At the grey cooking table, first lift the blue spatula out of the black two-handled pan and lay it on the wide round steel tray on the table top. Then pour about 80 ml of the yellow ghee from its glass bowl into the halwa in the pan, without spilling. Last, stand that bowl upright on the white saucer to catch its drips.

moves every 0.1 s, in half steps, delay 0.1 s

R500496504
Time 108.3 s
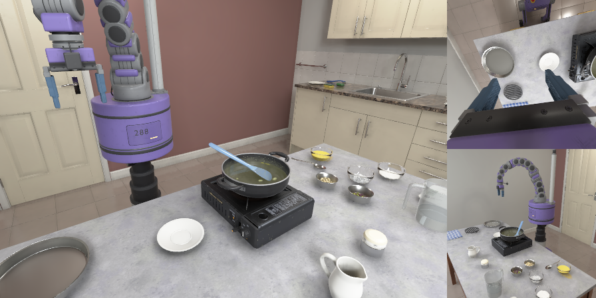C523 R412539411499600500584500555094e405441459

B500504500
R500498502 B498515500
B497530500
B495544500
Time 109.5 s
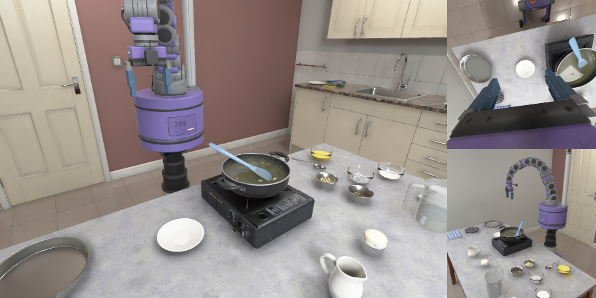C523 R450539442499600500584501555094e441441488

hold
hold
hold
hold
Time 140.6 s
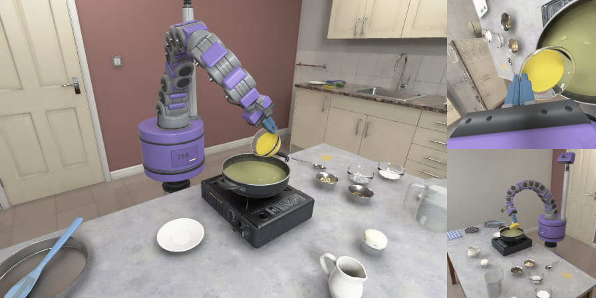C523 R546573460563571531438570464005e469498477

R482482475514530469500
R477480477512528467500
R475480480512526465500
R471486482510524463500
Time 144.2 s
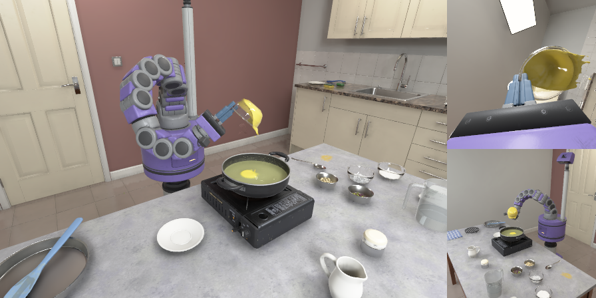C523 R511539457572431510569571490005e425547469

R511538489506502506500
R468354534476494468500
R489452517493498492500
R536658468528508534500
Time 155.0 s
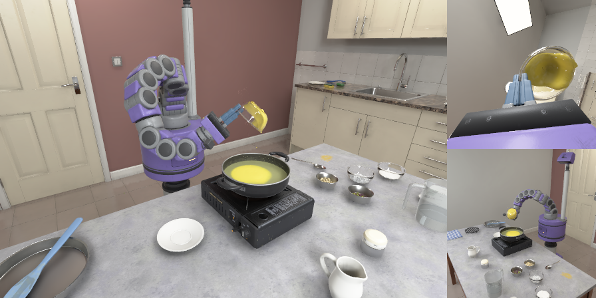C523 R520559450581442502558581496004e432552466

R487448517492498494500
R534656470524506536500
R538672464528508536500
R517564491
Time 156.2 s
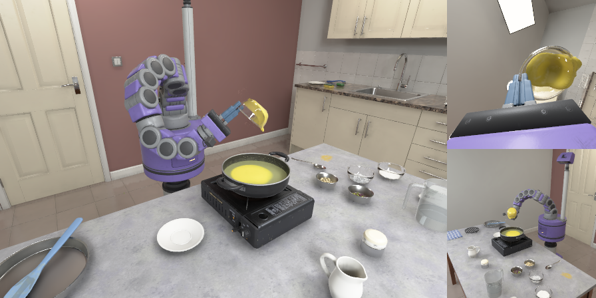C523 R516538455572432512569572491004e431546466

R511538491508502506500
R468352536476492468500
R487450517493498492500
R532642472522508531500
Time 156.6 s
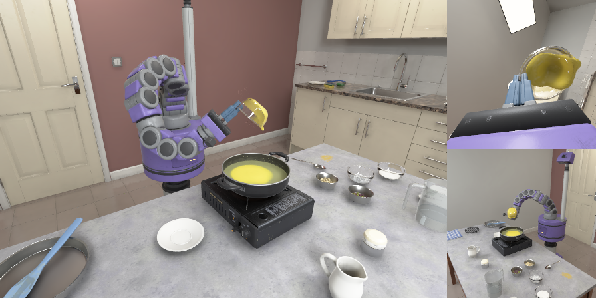C523 R516538455572432512569572491004e431546466

R511540489506502506500
R468348536476492466500
R489450517492498494500
R532640472522508531500
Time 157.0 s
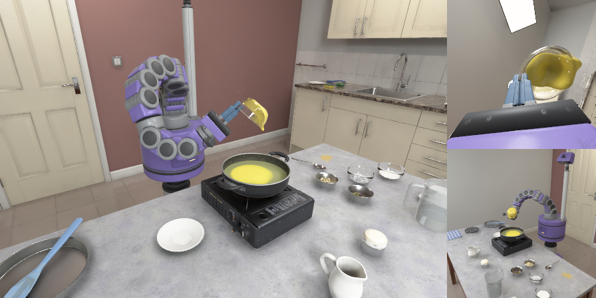C523 R516538455572432512569571491004e431546466

R511540489508502506500e502524502
R468352536478492467500e497448516
R489450517493498492500
R532642472522508531500
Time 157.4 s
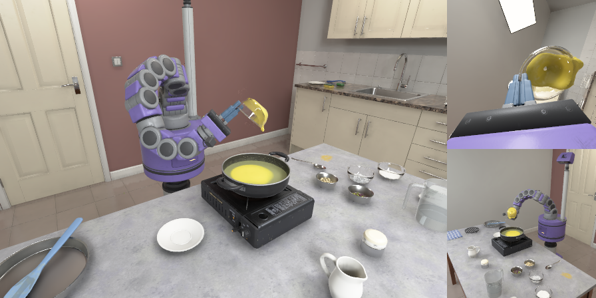C523 R516538455572431512570571491004e431547467

R511540489506502506500
R468352536476492468500
R489448517492498494500
R532638474522508531500
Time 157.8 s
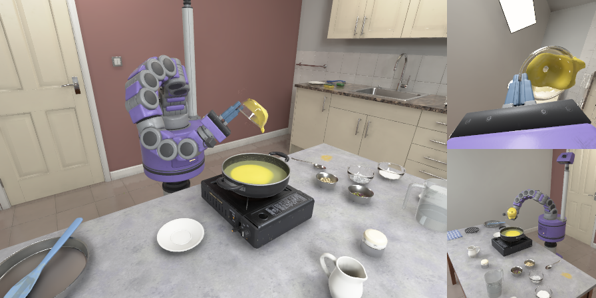C523 R516538455572432512569572491004e431546467

R509538491508502506500
R466352536478492467500
R487450517493498492500
R534640472522508531500
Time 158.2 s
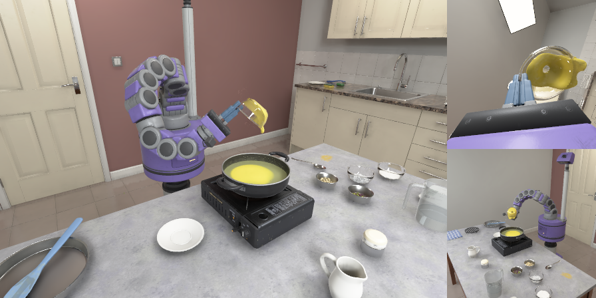C523 R516538455572431512570571491004e431546467

R511540489506502506500
R468352536476492468500
R489450517492498494500
R532640472524508532500
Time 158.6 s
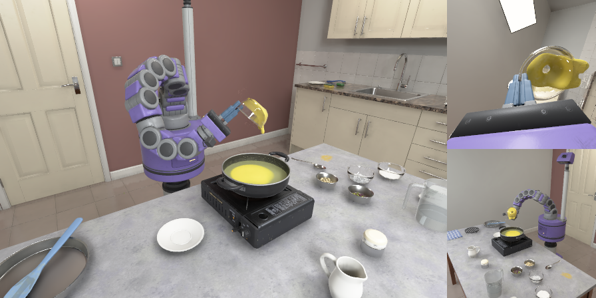C523 R516538455572432512569571491004e431546467

R511542489508502506500
R468354536476492468500
R489448517493498492500
R532638472522506531500
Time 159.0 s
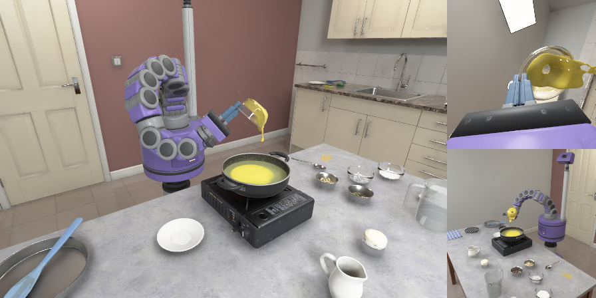C523 R516538455572432512569572491004e431546467

R511540489508502506500
R468352536476494468500
R489450519493498492500
R532638474522506531500
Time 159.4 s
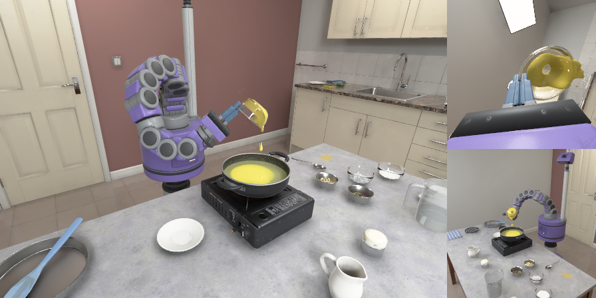C523 R516538455572432512569572490004e431546466

R511540489508502506500
R466348536476492466500
R489450517493498492500
R532642472522508531500
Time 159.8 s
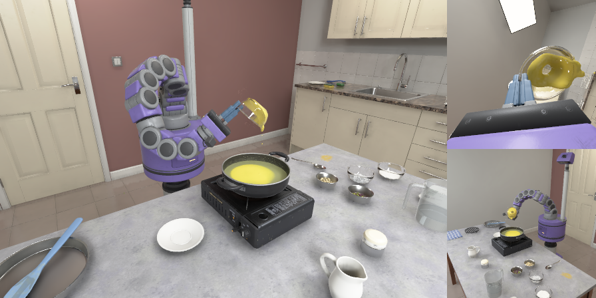C523 R516538455572431512570571491004e431546466

R511540489508502506500
R468350536476492468500
R489448519492498494500
R532638474522508531500
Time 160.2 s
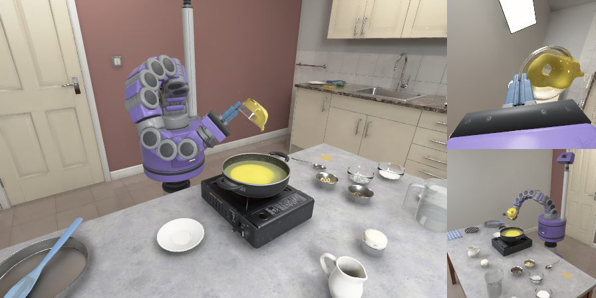C523 R516538455572432512569572491004e431546466

R509538489506502506500
R466348536476492466500
R489448517493498492500
R538664468528508538500
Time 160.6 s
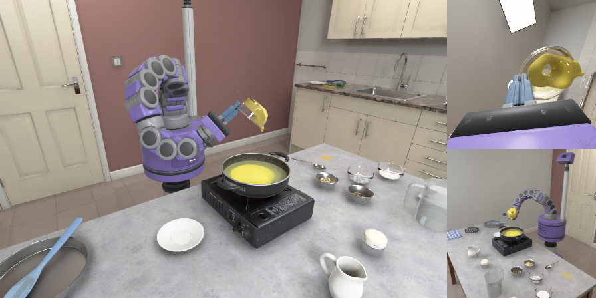C523 R516538455572431512570571491004e431546466

R541676460530508538500
R514562493
hold
hold
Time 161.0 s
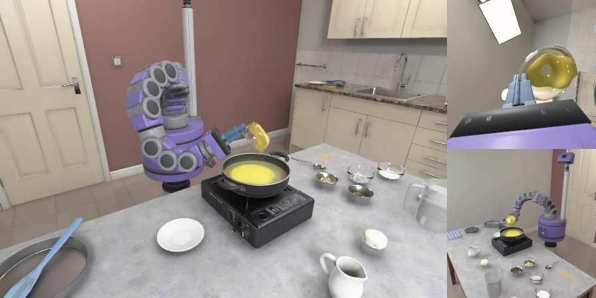C523 R522565449584446499554584500004e433555465

R500496502500500500500
hold
hold
R502496504500500506500
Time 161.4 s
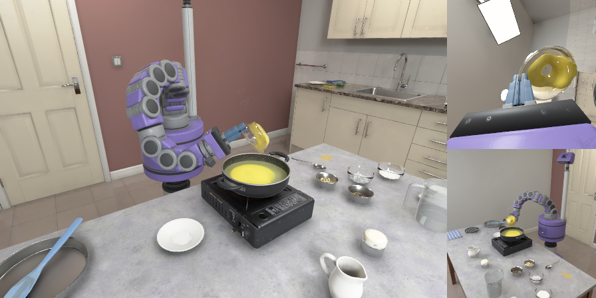C523 R522565449585447499553585500004e432555465

R504496504499502514500
R506494506501502524500
R512496507500502532500
R518496505500500538500
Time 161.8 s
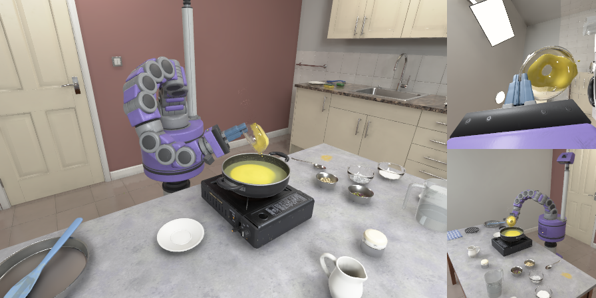C523 R523565450591459498541591500004e428547467

R526496504499498542500
R534494504499496546500
R538494504499494546500
R540496504499492544500
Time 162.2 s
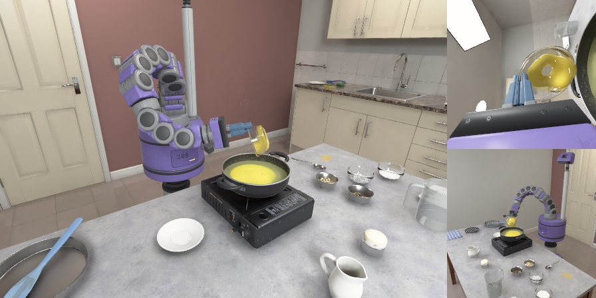C523 R529566450600490501510600499004e431527471

R542498507497488542500
R539502510495486542500
R539502512495484542500
R535500516494482540500
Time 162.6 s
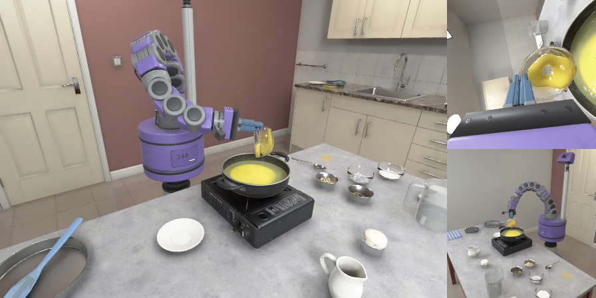C523 R537568451597523510477597496004e447508474

R533504518494480538500
R529506520490478535500
R525510524488476535500
R518508525488474533500
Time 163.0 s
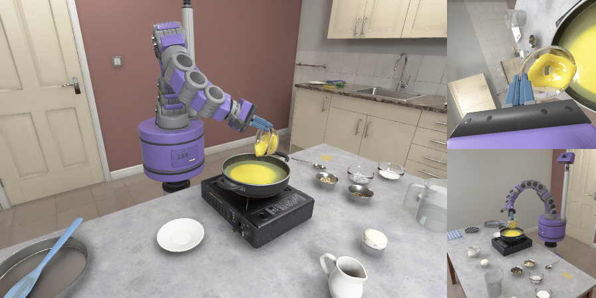C523 R543570455584550522452587485004e465498478

R514512529488472533500
R510512527484472529500
R508512531484470527500
R504510530482468527500
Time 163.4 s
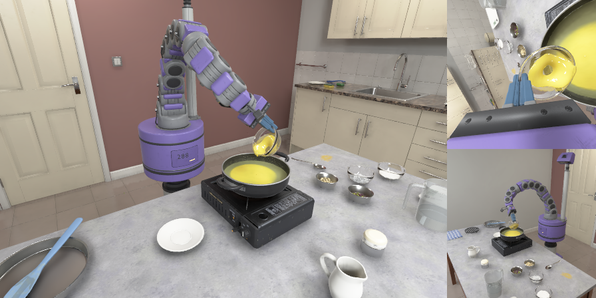C523 R546573460563571531439571465004e479496482

R500512526482470527500
R498510526480470525500
R496514528478470525500
R492512528476472525500
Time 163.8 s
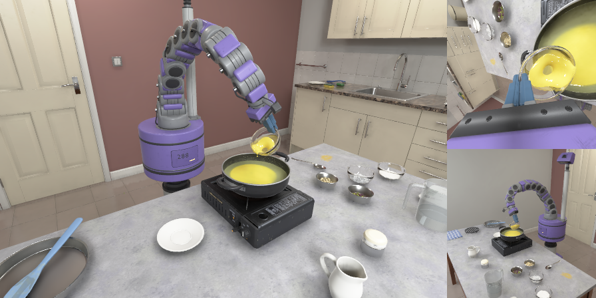C523 R547576465540586532437551441004e490495488

R490510527476472525500
R488510525474472524500
R489510523473472522500
R489506521475474518500
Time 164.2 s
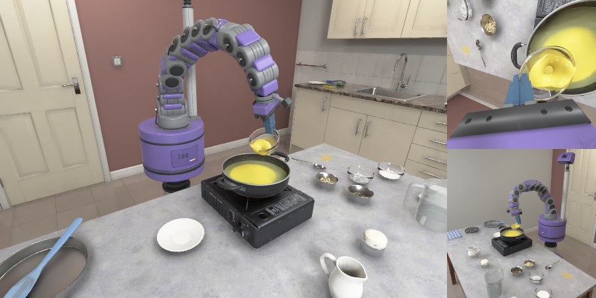C523 R545579470518596521444527421004e499495500

R489504519477476517500
R489504513483482513500
R491500509489490509500
hold
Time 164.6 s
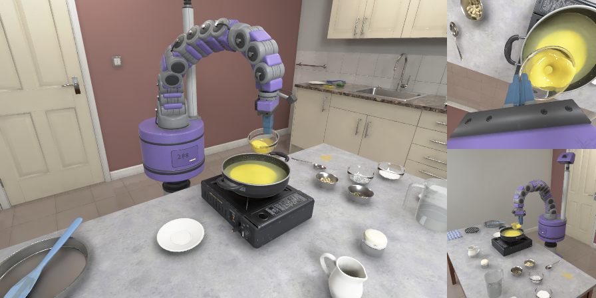C523 R543581474504600508456509411004e504495510

R496496500498498502500
hold
hold
hold
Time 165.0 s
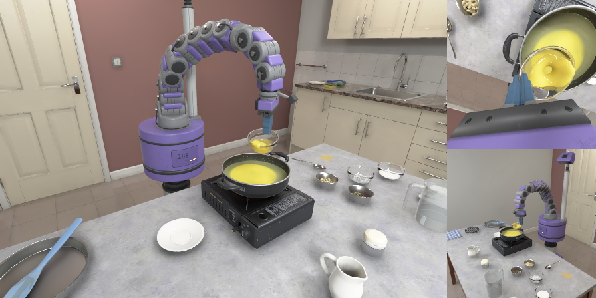C523 R543581474503600507457507410004e504495510

hold
R496494500
R494496500
R494496500
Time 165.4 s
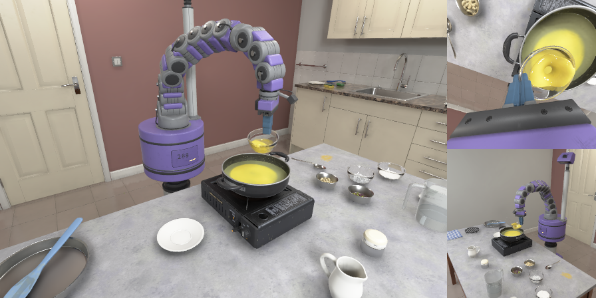C523 R543581474503600507457507410004e504495510

hold
hold
hold
hold
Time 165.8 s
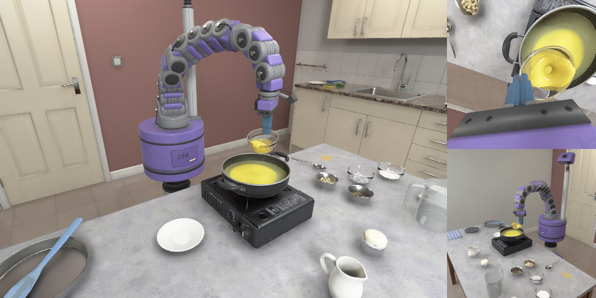C523 R542581474503600507457507410004e504495510

hold
hold
hold
hold
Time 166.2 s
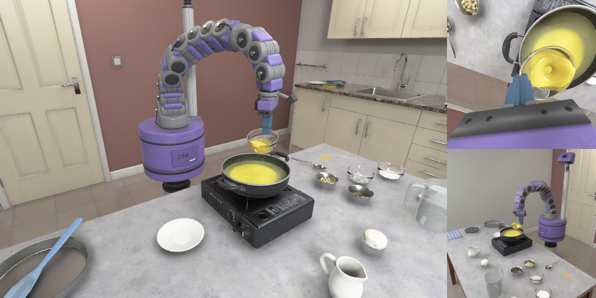C523 R542581474503600507457507410004e504495510

hold
hold
hold
hold
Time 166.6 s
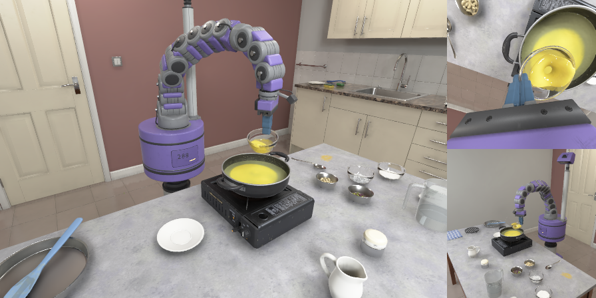C523 R542581474503600507457507410004e504495510

hold
hold
hold
hold
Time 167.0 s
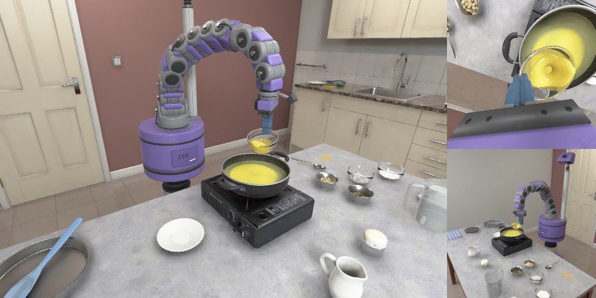C523 R542581474503600507457507410004e504495510

hold
hold
hold
hold
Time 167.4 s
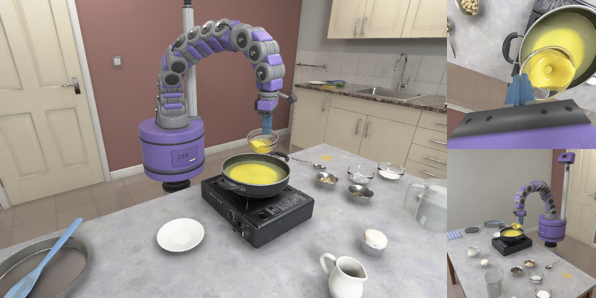C523 R542581474503600507457507410004e504495510

hold
hold
hold
hold
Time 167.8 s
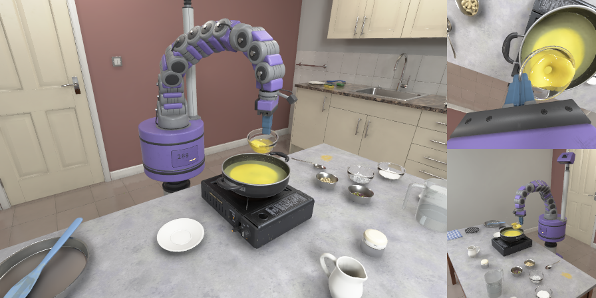C523 R542581474503600507457507410004e504495510

hold
hold
hold
hold
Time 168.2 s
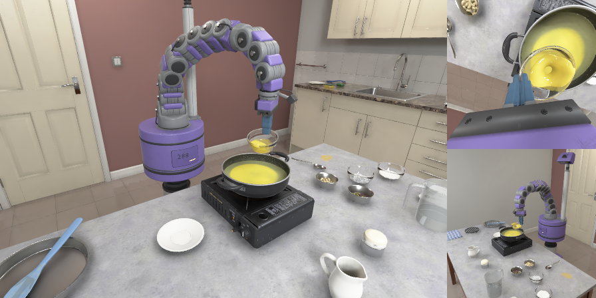C523 R542581474503600507457507410004e504495510

hold
hold
hold
hold
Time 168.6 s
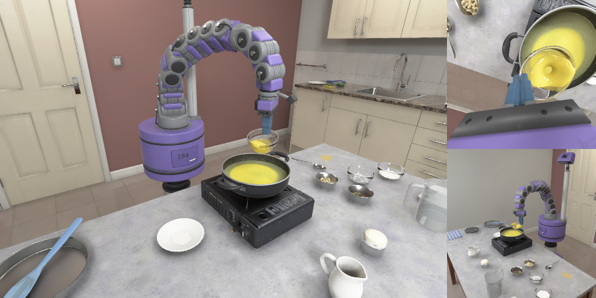C523 R542581474503600507457507410004e504495510

hold
hold
hold
hold
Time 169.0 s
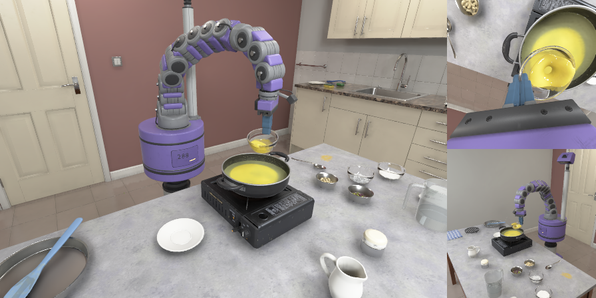C523 R542581474503600507457507410004e504495510

R484496493498496500500
R467498482496490500500
R446500467494484500500
R427502455492478500500
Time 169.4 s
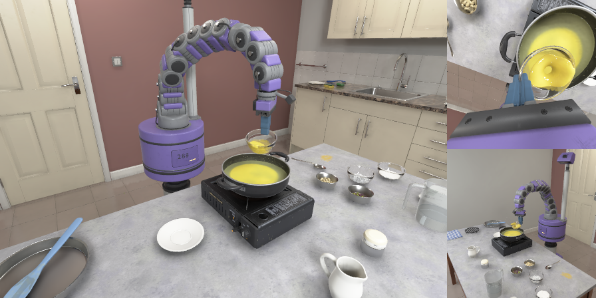C523 R538581471503600505461506408004e502494510

R413502445492474502500
R404504440490470501500
R400504438490468501500
R402502436488468501500
